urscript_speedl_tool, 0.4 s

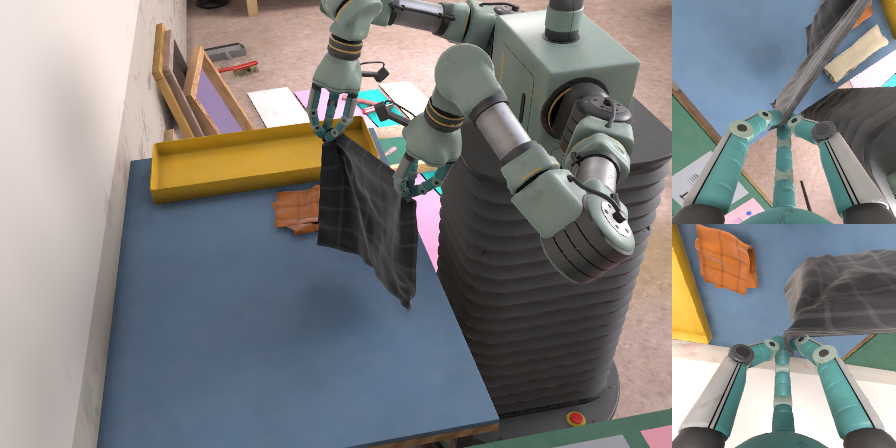R -54 654 1108, -26 96 -11, -9 -13 -99, 0, tips 0 -7 148, 7 5 149, -7 1 148. L 88 655 918, -28 94 20, -10 -24 97, 0, tips 0 6 148, 9 -6 149, -6 -3 149. Base. Camera 961, -3 62 78, 100 5 0

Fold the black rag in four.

speedl(in_tool([0.001, 0.000, 0.000, 0.00, 0.01, 0.01]), a=5) # right
rq_move(224) # right
set_thumb([0.000, 0.000, 0.000]) # right
set_index([0.000, 0.000, 0.000]) # right
set_middle([0.000, 0.000, 0.000]) # right
speedl(in_tool([0.001, -0.001, -0.001, 0.01, -0.01, 0.00]), a=5) # left
rq_move(220) # left
set_thumb([0.000, 0.000, 0.000]) # left
set_index([0.000, 0.000, 0.000]) # left
set_middle([0.000, 0.000, 0.000]) # left
set_base([0.000, 0.000, 0.000])
